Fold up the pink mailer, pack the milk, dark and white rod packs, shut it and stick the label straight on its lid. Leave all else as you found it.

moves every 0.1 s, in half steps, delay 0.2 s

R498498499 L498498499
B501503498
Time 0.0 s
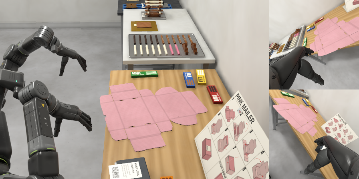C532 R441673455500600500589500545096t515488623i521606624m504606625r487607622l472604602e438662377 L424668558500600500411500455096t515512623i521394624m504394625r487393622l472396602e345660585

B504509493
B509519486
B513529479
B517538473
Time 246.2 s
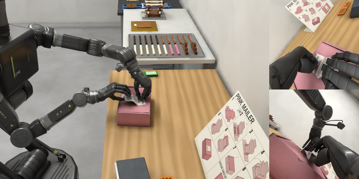C532 R488694544584554509553416512020t515529624i521564626m504565625r488564622l472567609e371718501 L506699546492600495412495548000t514459624i522449626m504452624r488449622l472447609e444666624

hold
R498498499
R497498501500500500500
hold
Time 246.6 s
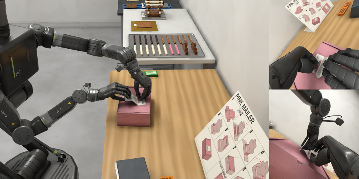C532 R489694543582556508556417506020t515529624i521564626m504565625r488564622l472567609e371718504 L506699546492600495412495548000t514459624i522449626m504452624r488449622l472447609e444666624

hold
Rt500505500i500494500m500495500r500495500l500495500
hold
Ri500494500m500495500r500495500l500495500
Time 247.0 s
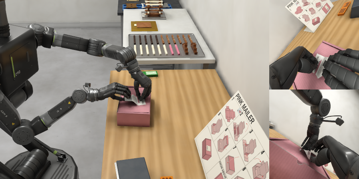C532 R488694543582556508556417506015t515531624i521562626m504562625r488562622l472564609e371718504 L506699546492600495412495548000t514459624i522449626m504452624r488449622l472447609e444666624

Rt500504500i500494500m500495500r500494500l500495500
Rt500504500i500494500m500495500r500495500l500495500
Rt500505500i500499499m500495500r500494500l500495500
Rt501507500m500500499r500495500l500495500
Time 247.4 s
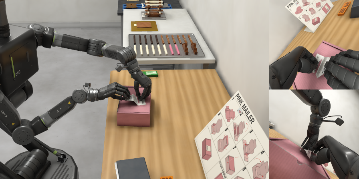C532 R488694543582556508556417506009t514533625i521557627m504558626r488556622l472559609e371718504 L506699546492600495412495548000t514459624i522449626m504452624r488449622l472447609e444666624

Rt501508499m500501499l500496500
Rt501509499
Rt501505498i500498499m500497499
Rt501507497i500496499m500496499
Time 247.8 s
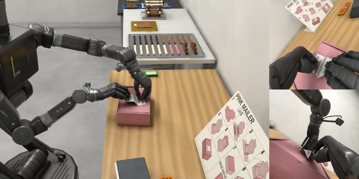C532 R488695543582556508556417506002t515540625i521557625m504558625r488551622l472554609e371718504 L506699546492600495412495548000t514459624i522449626m504452624r488449622l472447609e444666624

Rt500502500i500496500m500496500
Rt500497501i500499501m500501501
Rt500501500i500501500m501500500r500501500l500501500
Rt501507497i500499499m500499499
